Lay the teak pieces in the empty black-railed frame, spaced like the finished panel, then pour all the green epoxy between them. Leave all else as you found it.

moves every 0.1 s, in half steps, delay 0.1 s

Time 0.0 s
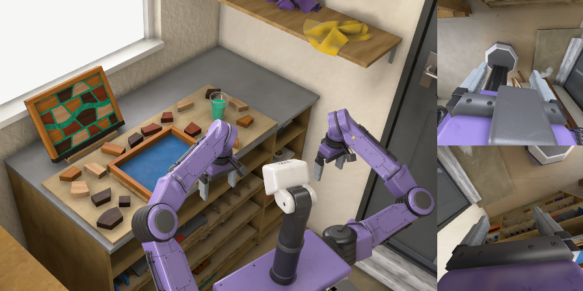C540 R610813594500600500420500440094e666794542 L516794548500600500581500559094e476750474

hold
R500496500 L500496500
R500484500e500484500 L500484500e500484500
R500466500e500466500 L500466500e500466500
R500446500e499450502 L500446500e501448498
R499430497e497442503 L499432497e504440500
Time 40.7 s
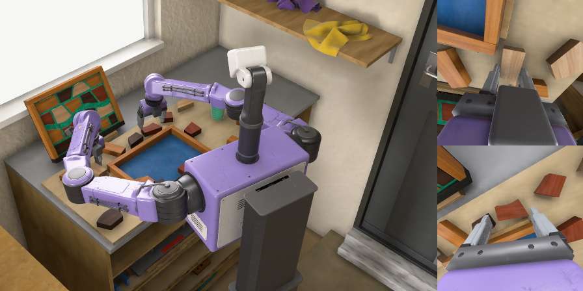C540 R450841683488597519584500554083e533778638 L403850624500600500440500420040e414788542

L502500501500500500497
L501500498
L501500498500500500497
hold
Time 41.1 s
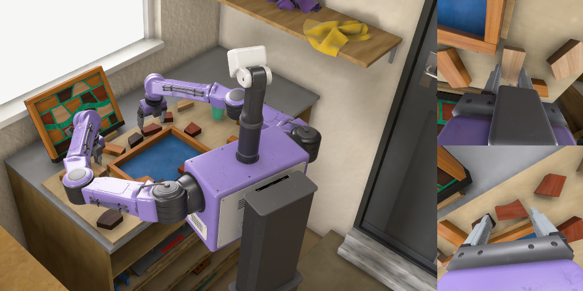C540 R450841683488597519584500554083e533778638 L403850624500600500440500420039e414789542

L500498500
L500486500
L500470500
L500448500
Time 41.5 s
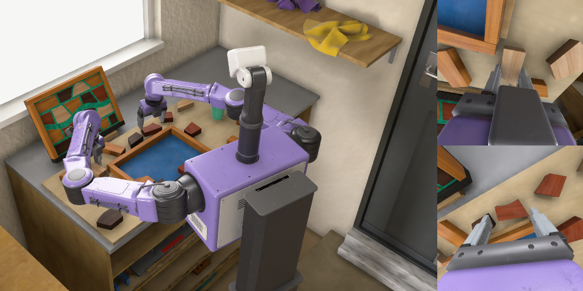C540 R450841683488597519584500554083e533778638 L403848624500600500440500420038e414788541

L504432500500498500500
L525428497500486500500
L555438492500468500500e493470486
L598460485500442500500e492476482
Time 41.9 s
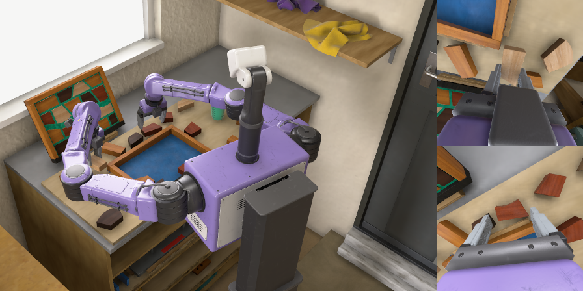C540 R450841683488597519584500554083e533778638 L406838624500600500445500416038e413783540

L635478480500418500500e493476484
L664492477498400499500e497476492
L680498475498390499500
L691500475499386497500
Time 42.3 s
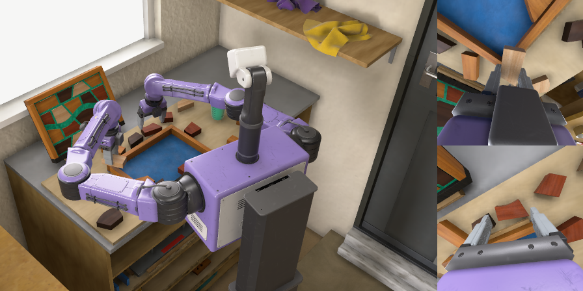C540 R450841683488597519584500554083e533778638 L428835621499600501491500400038e412779538

L692502473499384497500e513460537
L688504471499386497500e519464550
L676506473498392499500e524462559
L649514477498410499500e526474560
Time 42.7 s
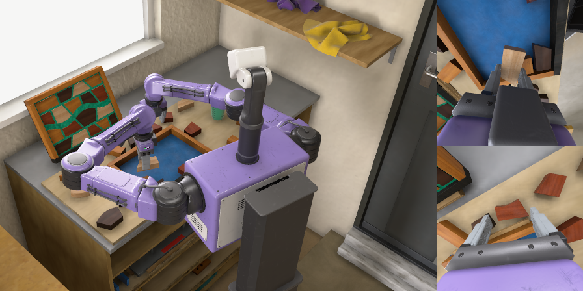C540 R450841683488597519584500554083e533778638 L458835616500600500551500414038e415773545

L614524483501430498500e526484553
L571522489501456498500
L535514494
hold
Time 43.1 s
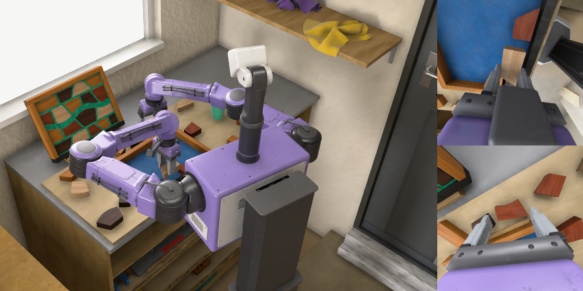C540 R450841683488597519584500554083e533778638 L473838614500600500575500434038e418771552

hold
hold
hold
R499500502505500504500 L501516498
R499500504512500507500 L501532498
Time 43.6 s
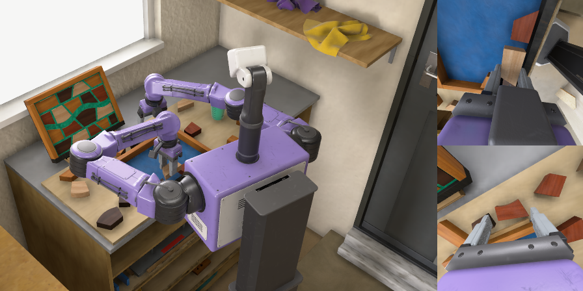C540 R450841683488597519584500554083e533778639 L473839614500600500576500435038e418771552

R499498508521498513500e548486543 L501544496
R498496510528498517505 L501544498
R498496510527498519500 L501538498
R500498506522498515500 L500530500
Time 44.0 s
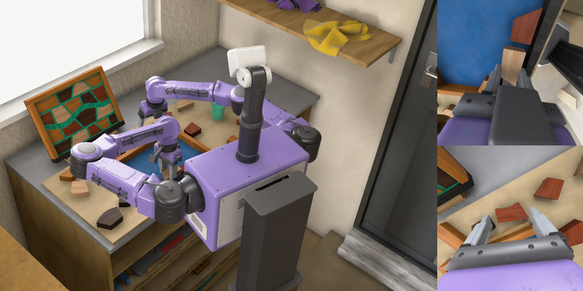C540 R450840685481594530584500555088e540775645 L473845614500600500576500435038e418774552

R499500502513500510500 L500520500
L500512500
hold
L500502500500500500503
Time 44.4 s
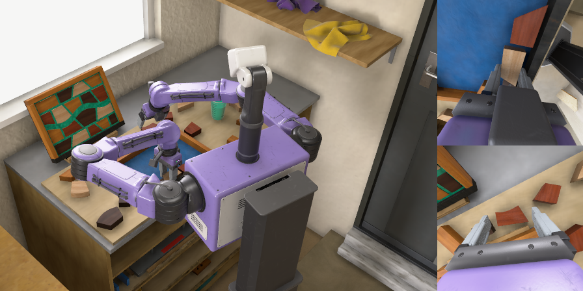C540 R449840685476590537584500555088e543774647 L473848614500600500576500434038e418775553

hold
L502498501499500497500
L500492500490500487500e497512497
L500486500479500477500
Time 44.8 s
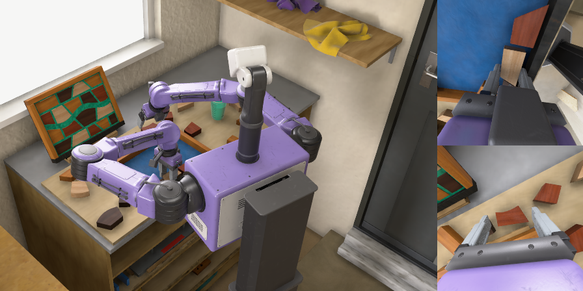C540 R449840685476590537584500555088e543774647 L473848614501600500576499434041e418776553

L500484500470500467500
L500486500468500461500
L500490500473500466500
L502492501480500475500
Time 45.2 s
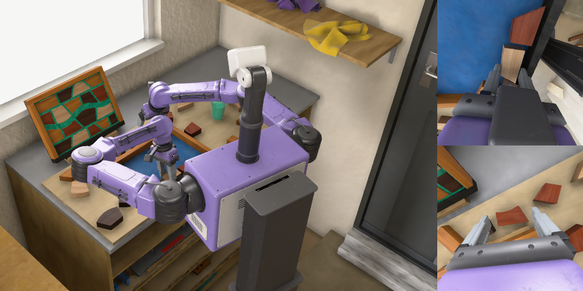C540 R449840685476590537584500555088e543774647 L473846614518597485574477436041e418778553

L506496496486500486500
L509498493
L511500489
L510500491
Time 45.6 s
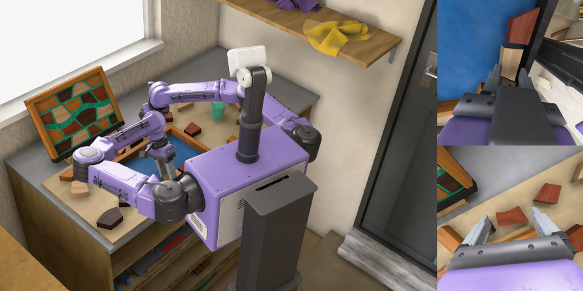C540 R449840685476590537584500555088e543774647 L474846613526594477571466439041e419778554

hold
hold
L500494500e499506497
L497486501502500501500
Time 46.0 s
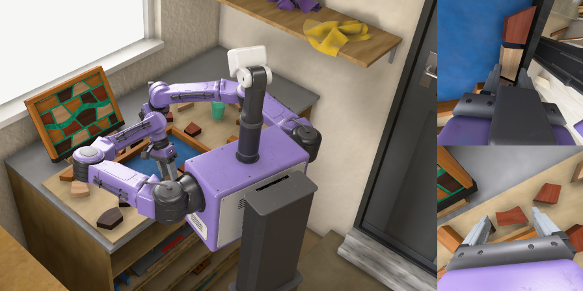C540 R449840685476590537584500555088e543774647 L475845612526594477571466439041e419778554

L497474503508500507500
L491466505514500514500
L473464504519500523500
L447470503520500525507
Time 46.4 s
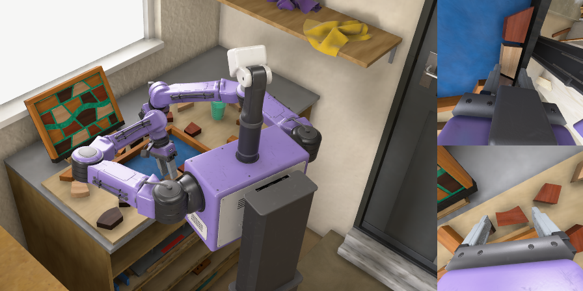C540 R449840685476590537584500555088e543774647 L474842613522596481572471437041e418775552

L409480502520498525500e476482447
L374490504520496525500e471496432
L347498501519496523500
R500500500 L332500500517496522500
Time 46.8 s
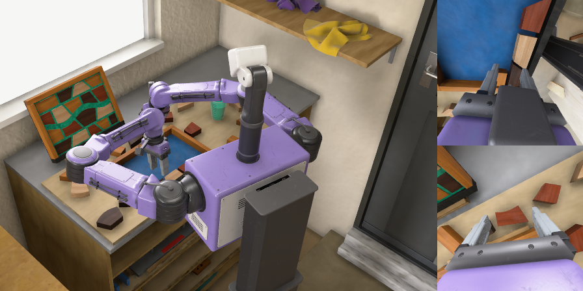C540 R449840685476590537584500555088e543774647 L459838614509599493576489436048e414773543

L328502499513496516500
L329500497507494509500e485510440
L329500497e490514455
L330500495499494502500e493518469
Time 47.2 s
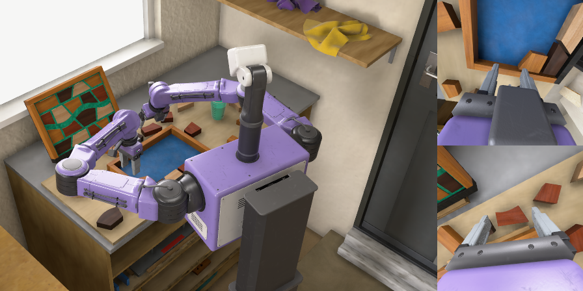C540 R450840685476590537584500555088e543774647 L432839614501600500578499438048e411774532

L330500495
L332500496499494502500
L334500494
L344502496502496501500
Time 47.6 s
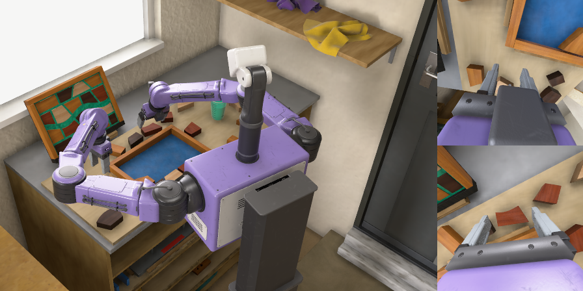C540 R449840685476590537584500555088e543774647 L405839613501600499580499440048e410776531

L370510496502496501500e502514522
L400516497e506518524
L441516498
hold
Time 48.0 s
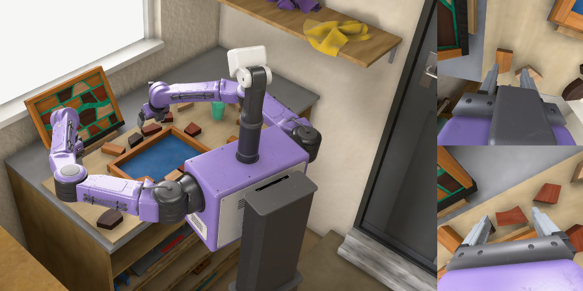C540 R449840685476590537584500555088e543774647 L385840613501600500581499441048e411778534

L493504502
hold
hold
hold
